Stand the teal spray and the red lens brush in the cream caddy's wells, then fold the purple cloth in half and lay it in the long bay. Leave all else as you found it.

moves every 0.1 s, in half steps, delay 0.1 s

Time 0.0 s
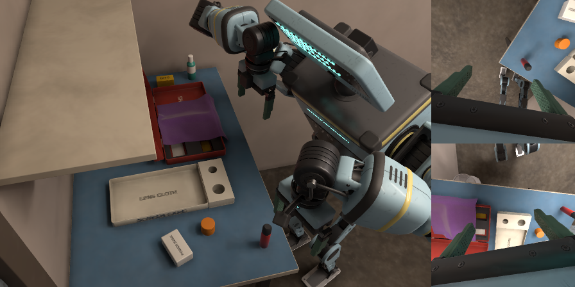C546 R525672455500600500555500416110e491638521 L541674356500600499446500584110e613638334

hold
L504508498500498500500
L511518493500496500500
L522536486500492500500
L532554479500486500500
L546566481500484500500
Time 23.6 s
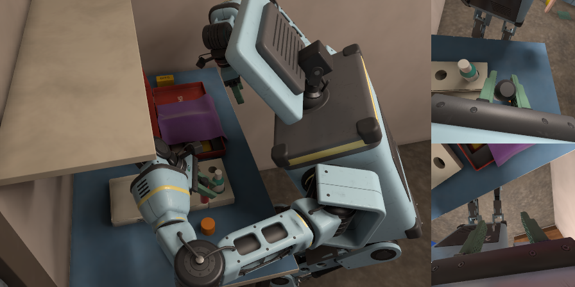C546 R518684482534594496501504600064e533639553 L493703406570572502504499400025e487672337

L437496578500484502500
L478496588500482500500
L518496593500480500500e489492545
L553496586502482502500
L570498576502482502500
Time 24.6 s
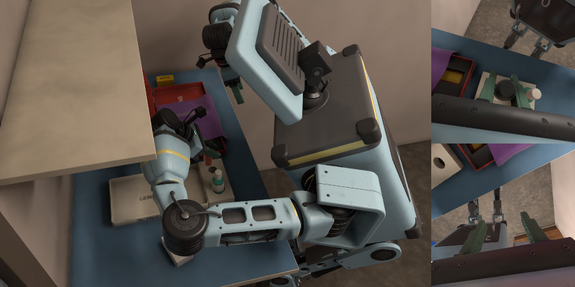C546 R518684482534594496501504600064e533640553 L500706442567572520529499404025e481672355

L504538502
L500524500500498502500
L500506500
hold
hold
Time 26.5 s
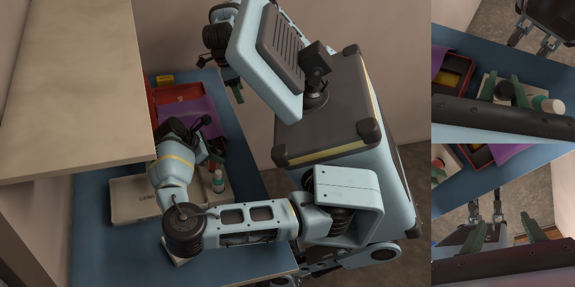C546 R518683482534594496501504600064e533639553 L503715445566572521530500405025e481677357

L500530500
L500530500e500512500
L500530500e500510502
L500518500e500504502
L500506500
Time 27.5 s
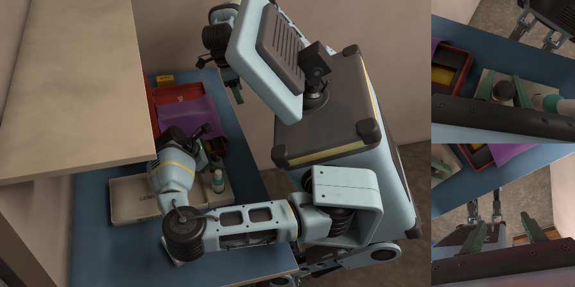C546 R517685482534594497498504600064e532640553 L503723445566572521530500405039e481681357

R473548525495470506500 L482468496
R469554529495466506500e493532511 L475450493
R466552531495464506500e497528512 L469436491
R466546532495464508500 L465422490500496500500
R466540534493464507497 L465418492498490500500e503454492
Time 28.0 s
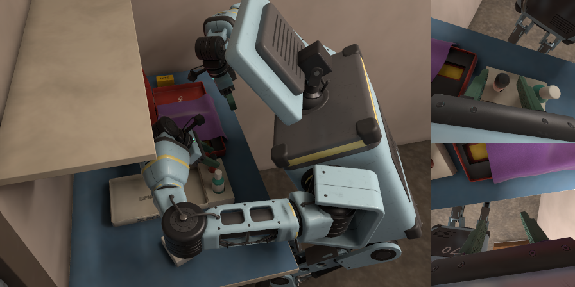C546 R509698489530595502469508595064e530648556 L497711443566572521531500405054e481676356

R466534536493462507500 L474444497494478503500
R468530537495462508500 L485480504491468505500
R468524537495462508500 L493502505491464505500
R466518538495464506496 L493504505491464505500
R465512540495464506500 L495504508491464505500e509478473
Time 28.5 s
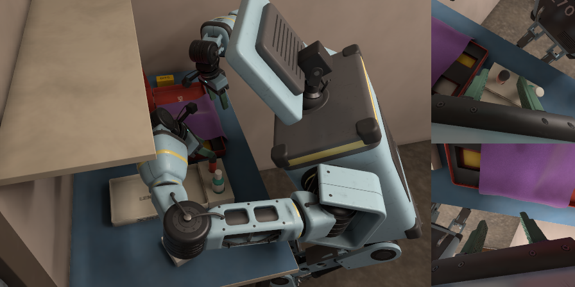C546 R500706499523597505438510577057e531655559 L492702443557576532553496416054e482668352

R465508540493462507497 L495504508491462505500
R465506540493462507500 L493504505489462505500
R467506541495462508500 L494504503489462505500
R467506541495464508500e517502512 L493504505491464507500
R465506540495464506496e515506512 L493504505491464507500
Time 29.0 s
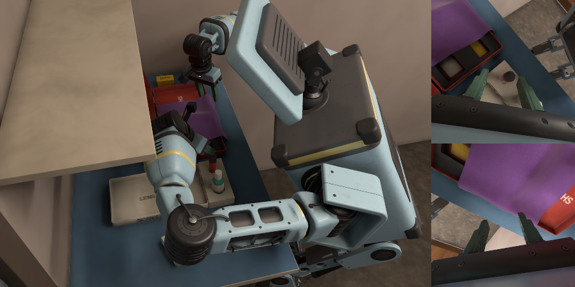C546 R491708510515599507414510551054e535660563 L491703444540582542579492440054e485662346

R465504540493464505500e511510509 L493504507491464505500
R465506540493462505497e511512509 L493504511491462505500
R465506540495462508500e513508509 L490504521491462505500e506458515
R467506541495462508500 L489504531489464505500
R465504540493462507500 L487502545489464505500
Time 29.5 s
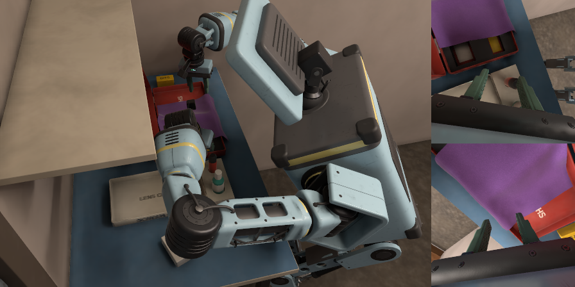C546 R481710522507600505401506515047e539662566 L488705449518588545596493474054e487651348

R466506538493464507496 L488504557491464507494
R468506539495466508500 L484504573491462507500e503454585
R472504535495468506500 L482502587491462505495e507456603
R477504528497474506500 L482502595491466505500e510468612
R484504518498482504500 L482502593493472505500e514478608
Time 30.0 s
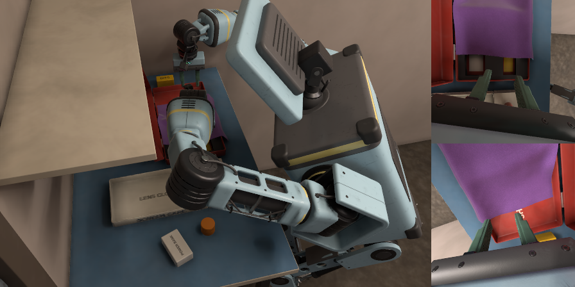C546 R473711531501600501401502487043e540664567 L485706467501591540600497505044e487642366

L488502573496478504500
R498500502 L493500549498486502500
L495500524500494502500
hold
hold
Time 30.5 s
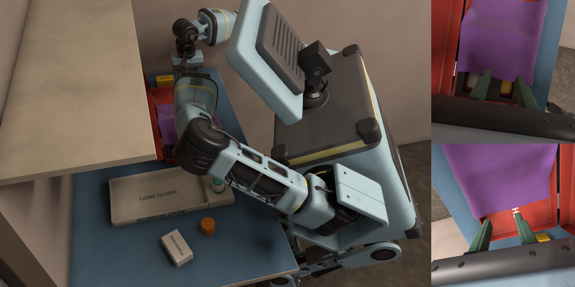C546 R472712532500600500402500481043e540665567 L482706481493593537598500519044e490639385

hold
R500516500500498500497 L500514504500498500497
R498534500500496500495 L499532508500498500495
R496558500500496500500 L500552514498496500500
R496572502500496500500 L500562518500496500500e498522534
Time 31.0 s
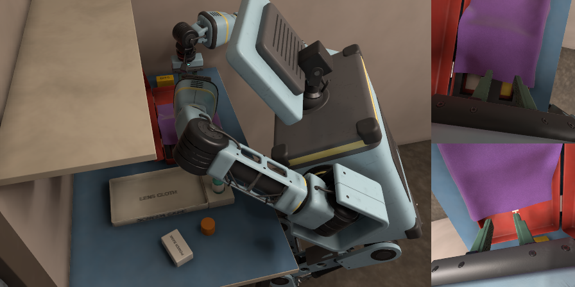C546 R471716532500600500402500479038e540666567 L482711482492593537598500521039e489640386

R498574502500494500500 L502566518500496500500
R498566502 L500558516500496500500
R498550500e498510500 L501544510
R498536500500498500500 L502532504500498500497
R500526500 L500524500
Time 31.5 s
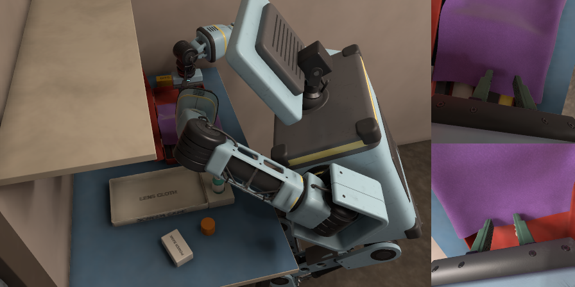C546 R471733532500600500403500476038e540672567 L482726486492593536597500524039e489647394

R500522500 L500520498
R500514500500500502497 L500512500
L500506502
R500514502500500500500
hold
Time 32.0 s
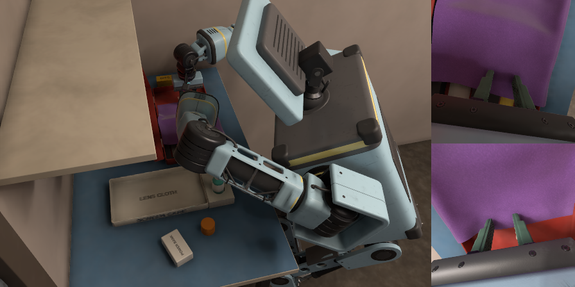C546 R471735532500600500403500475035e539673567 L482729486491593536597500524035e488649394

hold
hold
R500508500500500500493 L500504500500500500493
R500502500500500500490 L500502500500500500490
R500502502500500500492 L498502500500500500492
R500502502498500500490 L498502500500500500490
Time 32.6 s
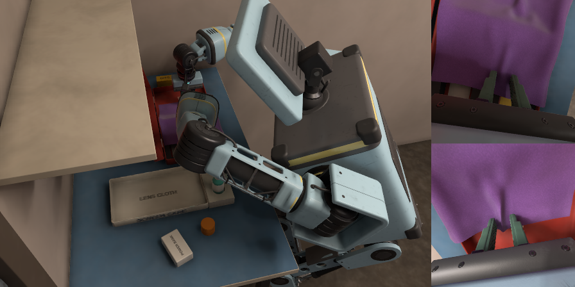C546 R471735532500600501403500475022e539673567 L482729486491593536597500524022e488649394

hold
R500502500500500502494 L500502500498500500494
hold
R500502500500500500496 L500502502500500500496
hold
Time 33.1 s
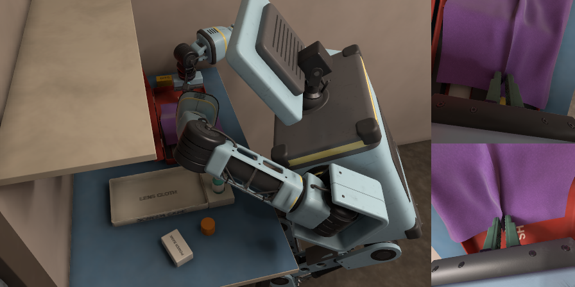C546 R471735532499600500403499475003e540673568 L482729486491593536597500524004e488649394

L500502500500500500495
hold
hold
R498500500 L500500500
hold
hold
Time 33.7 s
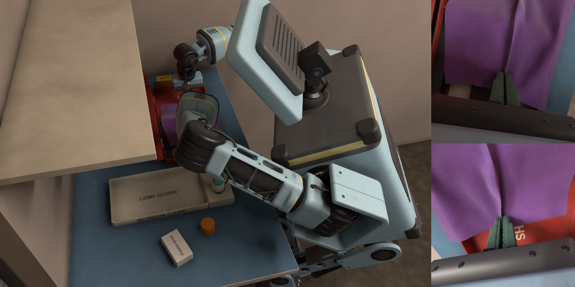C546 R471735532500600500403500475003e539673567 L482729486491593536597500524002e488649394

hold
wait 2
R500486500500502500500 L500486500500502500500e504488500
R502472500 L500472500
R502460500 L500460500
R500452500 L500456498
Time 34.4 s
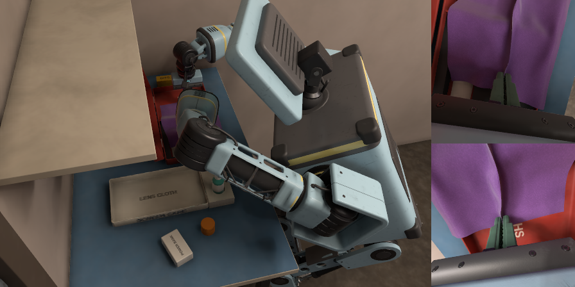C546 R471732532500600500403500476003e540672567 L482726486491593536597500524002e489647394

R498442500 L500448500
R500434500 L500442500
R502428500 L500440500e509474491
R502422500 L500436500e511470491
R502420498 L500434500e513470493
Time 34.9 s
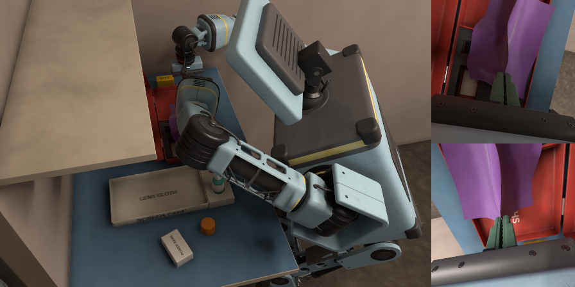C546 R471716533500600500403500476003e540667567 L482712486491593536597500523002e490641391

R500422500 L500436502
R500424500 L500438500
R500428500 L500440500
R500444500e497472492 L500454500
R500462500 L500470502
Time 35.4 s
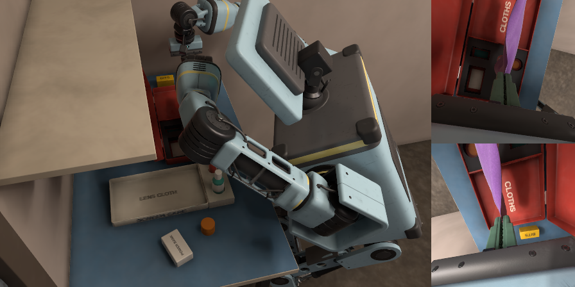C546 R471695533500600500403500476003e538659565 L482694486491593536597500523002e493635389

R500480500 L500484502
hold
L500500500
R500500500
hold
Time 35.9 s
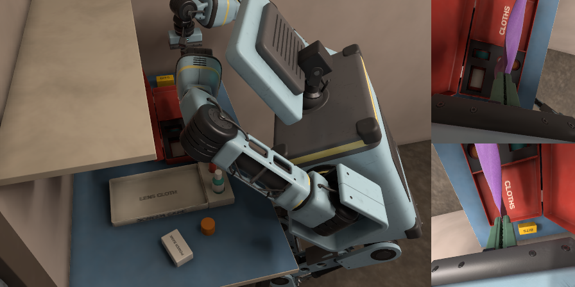C546 R471690533500600500403500476003e538656564 L482690486491593536597500523002e494634389

hold
hold
hold
hold
hold
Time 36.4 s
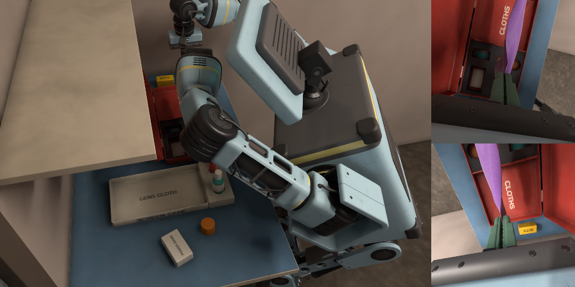C546 R471690533500600500403500476003e538656564 L482690486491593536597500523002e494634389

hold
hold
hold
hold
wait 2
R503500488498504500500 L496500485502504500500
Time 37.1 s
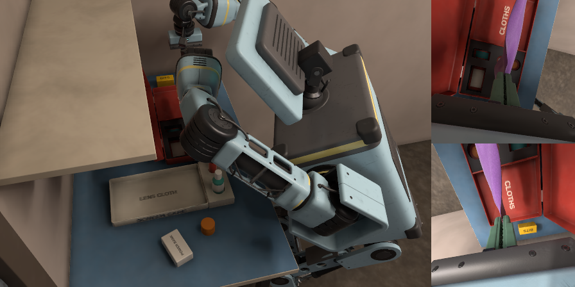C546 R471690533500600500403500476003e538656564 L482690486491593536597500523002e494634389

R507502473494508497500 L489502469504508498500
R512502449490516495500 L482502444504516498500e483508436
R514502431489522495500 L478502425506522499500
R519500420486526496500 L475502415506526499500
R521502416484530496500 L474504411506530497500
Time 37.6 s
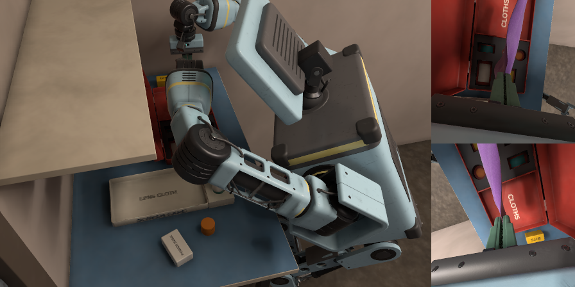C546 R474691518502600492400502492003e536657563 L478691471498591542600499508002e489638371

R522502414484530498500e494494495 L473504413504530496500e488538412
R522504412486530500500 L475506415502530498500e495534421
R524502410488530503500 L477506417500530502500e500530432
R526504410487532505500 L477506419500532504500e503526440
R526504412489532507500 L476504423497532506500
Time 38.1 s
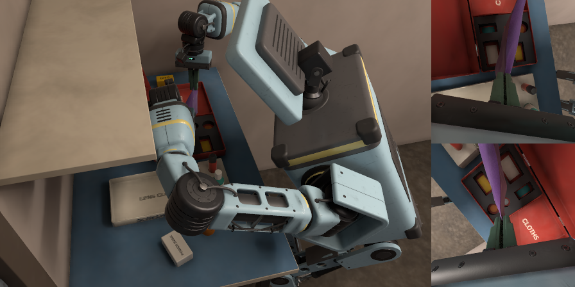C546 R481692495497598479402501521003e534655561 L471692448510590543598499479002e488647350

R528506415493532509500 L478506427493532507500
R529506417497530510500 L481506432491530511500
R529506419499530512500 L485506438490530515500
R526506424501528512500 L486506446492528517500e511498473
R526506428503528510500e469460454 L485508452492526519500
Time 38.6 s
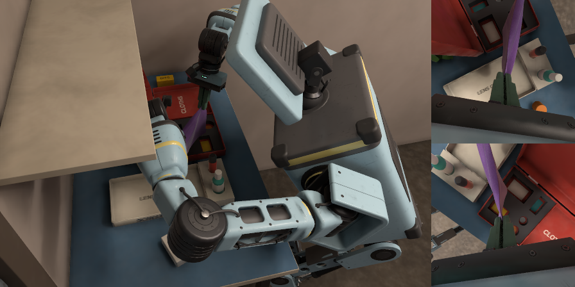C546 R488693472481596480412492547003e528650554 L466693431510593534588507453002e490650341

R521506434505530511500 L480506460492526519500
R515506441505530511500 L475506467492528519500
R506506448505530509500 L468508476492528519500
R499506456505530509500 L461506486494528517500
R492504461505532509500 L456506497494528517500
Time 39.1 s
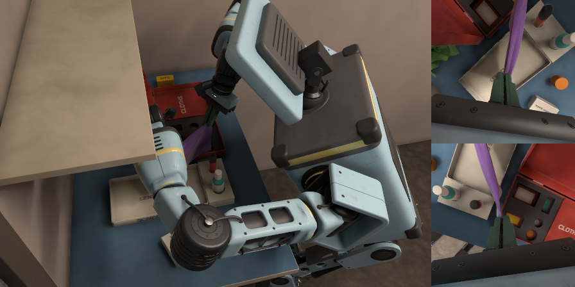C546 R492694458470595490427483566003e521641542 L460695423502596527573517433002e491650338

R486504466503532506500 L449506506496528518500
R477504475503532506500 L444504516496530516500
R470504481503534506500e486480448 L437504525496530514500e485502547
R463504486504534504500e487484450 L434506533496530514500e484502555
R461504488502532504500e487490454 L434504535498530516500e484506557
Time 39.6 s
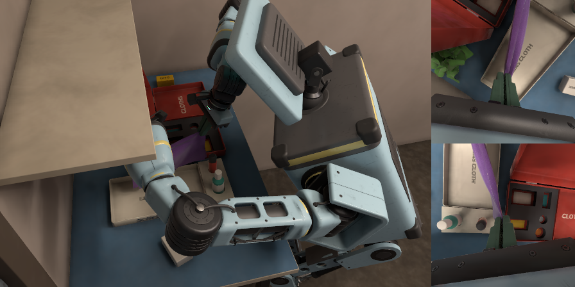C546 R486696451463593504452477584003e515635526 L445696427496597524549522416002e487652346

R459504487502532504500 L436504535498530516500e486510557
R459506487502532504500 L440508534500528514500e488512553
R469524487502524502500 L457526523501522510500
R481544486502514500500 L475544509499514506500
R494556479500506496500 L491556493498508500500
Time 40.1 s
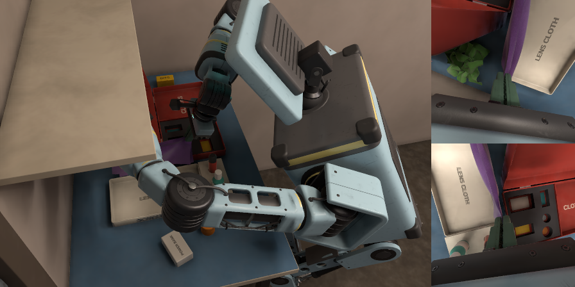C546 R476702447464592516477474594003e509636512 L430702435492597524524526406002e483657361

R503556472497504494500 L500556478497504494500
R508556467493502489500 L508556465495502487500
R508552461492502485500 L511552459494504485500
R509550457492502485500 L511548457494504483500e500518486
R511548455492502485500 L511548455492502483500
